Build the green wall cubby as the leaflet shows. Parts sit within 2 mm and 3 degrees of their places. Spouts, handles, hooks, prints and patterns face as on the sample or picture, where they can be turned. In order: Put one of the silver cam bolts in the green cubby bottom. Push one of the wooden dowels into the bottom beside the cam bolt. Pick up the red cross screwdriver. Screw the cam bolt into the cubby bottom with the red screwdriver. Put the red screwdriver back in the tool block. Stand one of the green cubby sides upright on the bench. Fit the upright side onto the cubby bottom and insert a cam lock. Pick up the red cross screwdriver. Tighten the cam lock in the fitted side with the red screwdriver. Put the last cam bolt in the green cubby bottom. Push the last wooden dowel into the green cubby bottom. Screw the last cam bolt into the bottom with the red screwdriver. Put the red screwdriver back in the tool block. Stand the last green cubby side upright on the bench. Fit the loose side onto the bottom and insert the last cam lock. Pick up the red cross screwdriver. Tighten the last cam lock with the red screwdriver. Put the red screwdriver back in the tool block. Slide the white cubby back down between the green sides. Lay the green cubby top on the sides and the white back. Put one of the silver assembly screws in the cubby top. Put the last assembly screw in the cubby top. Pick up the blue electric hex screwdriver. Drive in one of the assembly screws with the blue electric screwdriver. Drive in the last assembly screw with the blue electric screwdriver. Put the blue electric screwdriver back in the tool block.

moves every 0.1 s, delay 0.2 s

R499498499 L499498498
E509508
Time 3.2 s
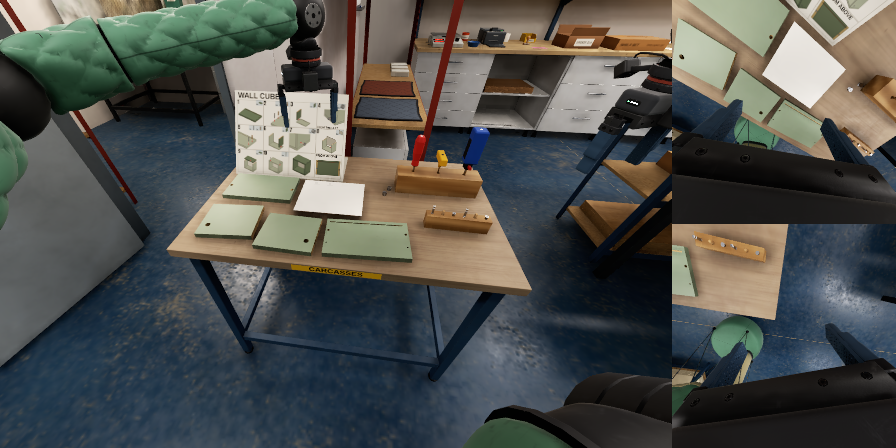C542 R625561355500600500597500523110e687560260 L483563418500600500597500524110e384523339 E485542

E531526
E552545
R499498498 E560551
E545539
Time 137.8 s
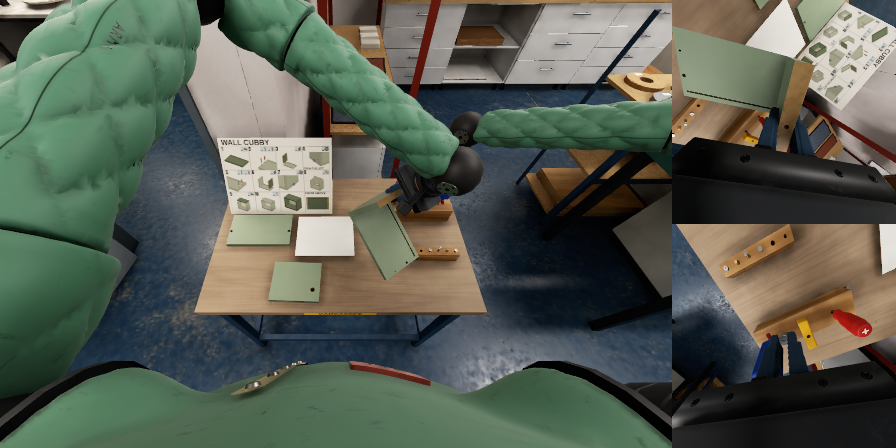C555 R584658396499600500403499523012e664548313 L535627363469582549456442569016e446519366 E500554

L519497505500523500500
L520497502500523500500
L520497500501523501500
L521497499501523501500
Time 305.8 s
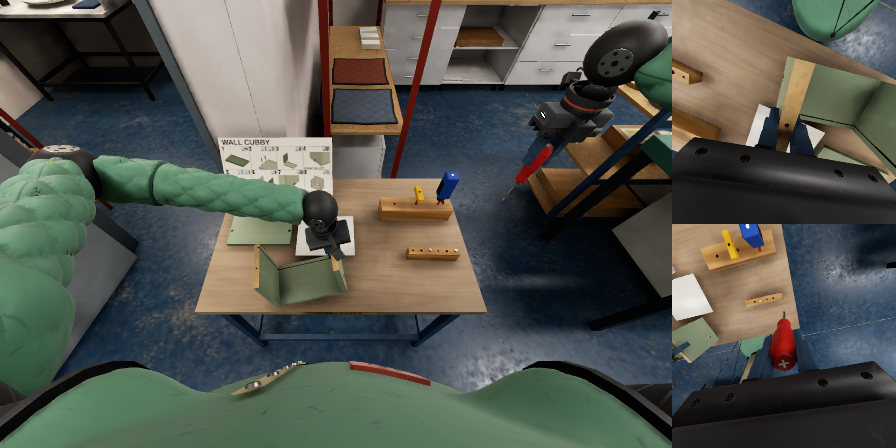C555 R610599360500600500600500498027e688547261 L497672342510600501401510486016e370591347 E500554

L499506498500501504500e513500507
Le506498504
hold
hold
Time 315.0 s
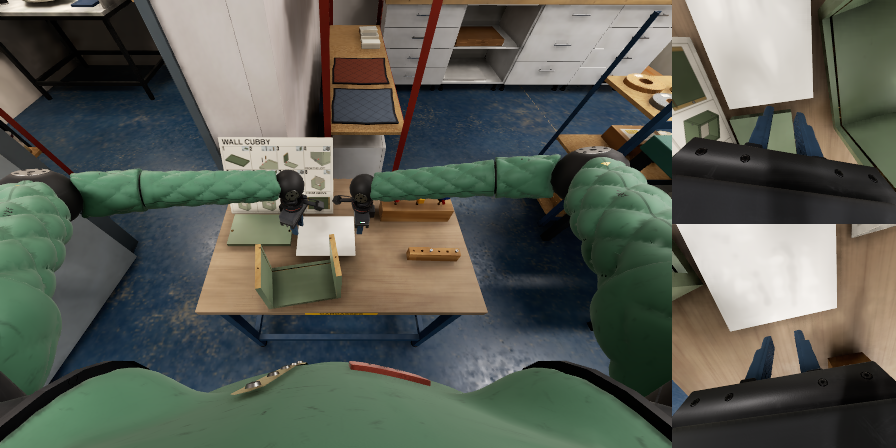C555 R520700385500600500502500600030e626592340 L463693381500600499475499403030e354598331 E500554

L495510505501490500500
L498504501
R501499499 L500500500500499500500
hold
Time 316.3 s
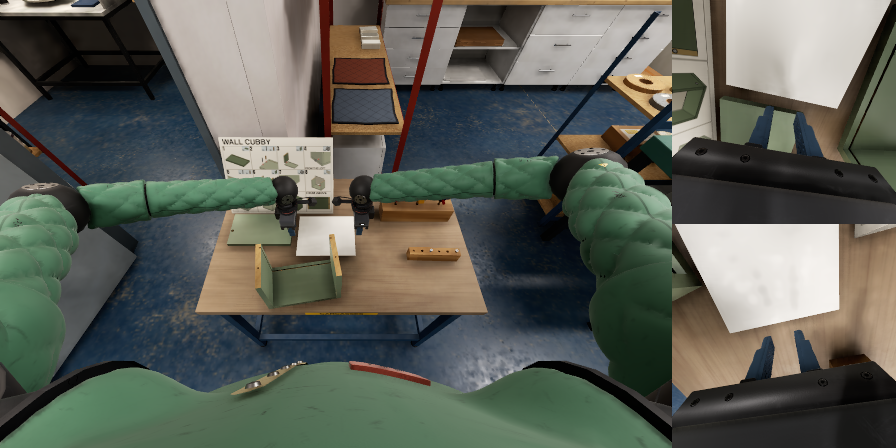C555 R520701385500600500502500600030e626592340 L459701385500600499498499400030e354601330 E500554

hold
R500498499
hold
hold
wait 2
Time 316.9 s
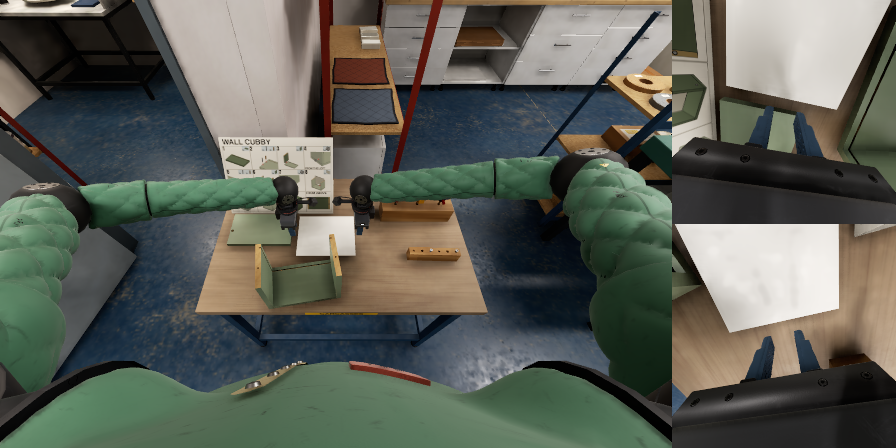C555 R521701385500600500502500600030e627592340 L459701385500600499498499400030e355601330 E500554

hold
R501501499 L500500499
R500503499 L500503499
R500507499500501500500 L500507500501501500500
R500511498 L500509501
R500512498 L500510500
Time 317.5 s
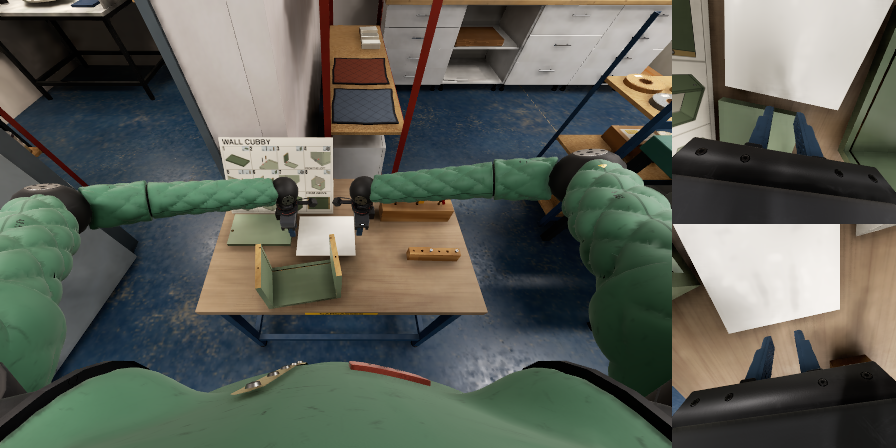C555 R520702385500600500502500600030e626593340 L459702386500600500498500400030e355602330 E500554

R500511498 L501510499
R501510499 L500510499
R501509499 L500509499
R499507499 L501507499
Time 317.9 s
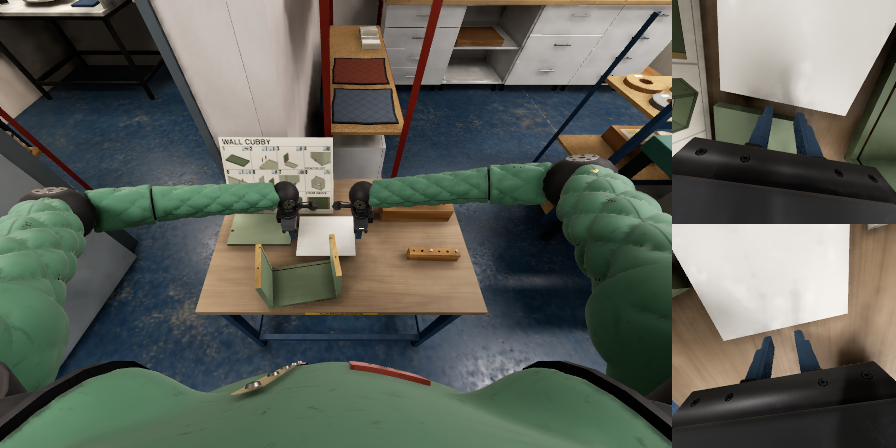C555 R520708385500600500503500600030e625597340 L459708386500600500497500400030e356604329 E500554

R498505498 L503505499
R497503498e491503504 L504502499
R497500499 L504499499
hold
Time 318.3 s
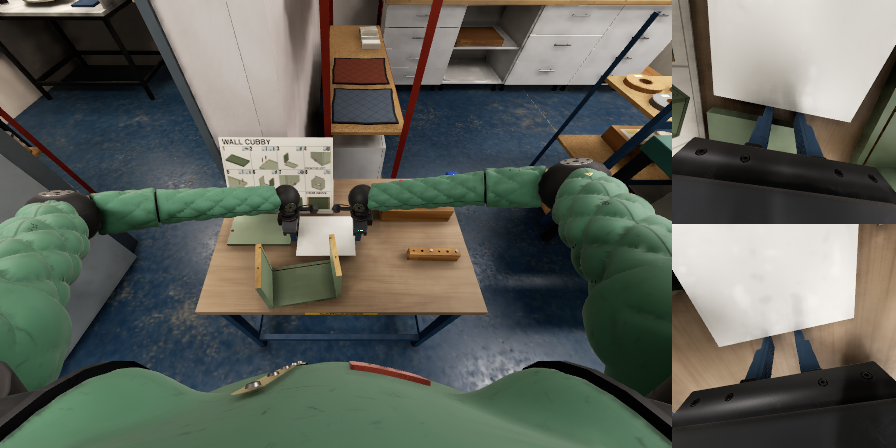C555 R520711384500600500503500600030e623598340 L460711386500600500497500400030e358606329 E500554

L503498499500501500500
hold
hold
R498492499 L503492499
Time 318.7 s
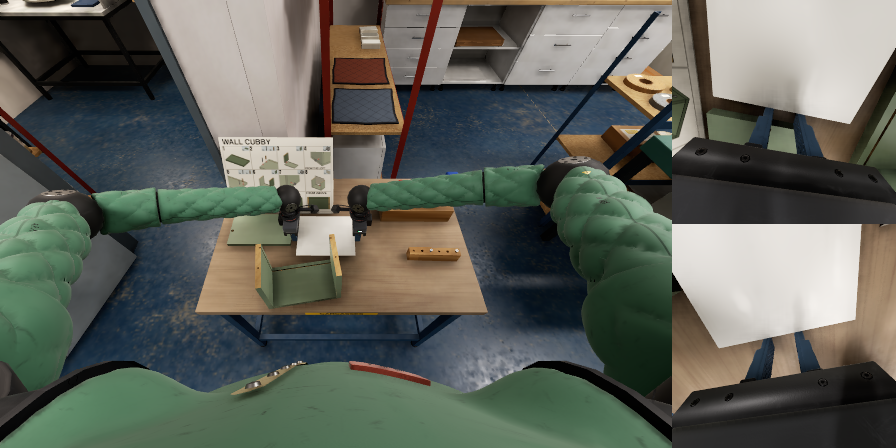C555 R520711384501600500502500600030e623598340 L460711386499600500497500400030e358606330 E500554

R498484499 L503483499
R498470500 L503470499e498487506
R499459499 L503459498
R498450499e507477505 L503450498
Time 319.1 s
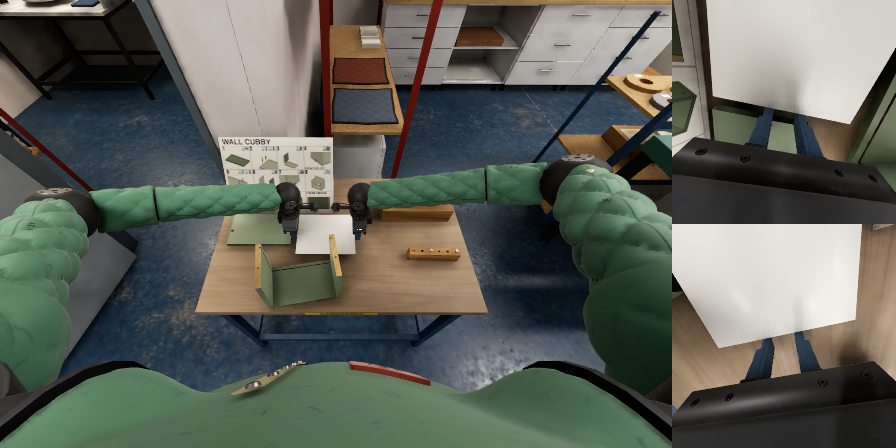C555 R520705384501600500502500600030e625595340 L460705386499600500497500400030e356603330 E500554

R498446499e507475505 L504447498
R498445499e507476504 L503446499
R498447498500501501500e506478503 L503447498
R497448496500502501500e506480502 L503448497499502499500
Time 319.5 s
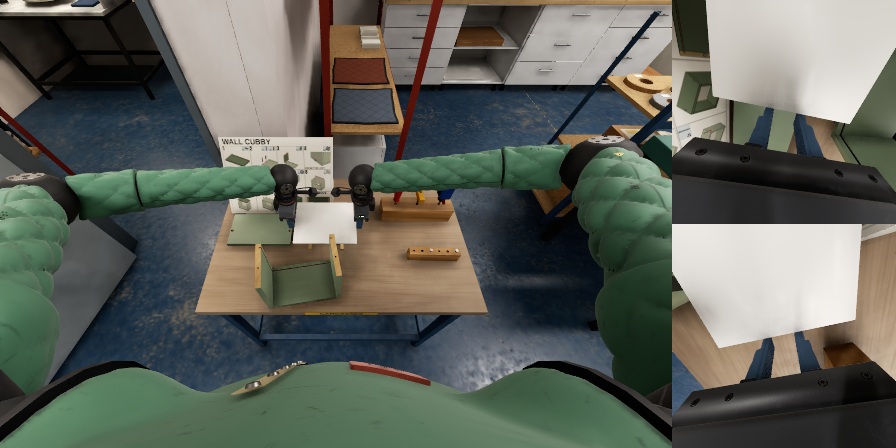C555 R520684384501600500502500600030e629584342 L460684386499600501498501400030e352593331 E500554

R496452492499503501500e505481502 L501452495499503499500
R494457485499504501500e503484502 L500457493500504499500
R492460480500506501500e503488501 L499460491500506499500
R490466473500508501500e502492501 L497466487500508499500
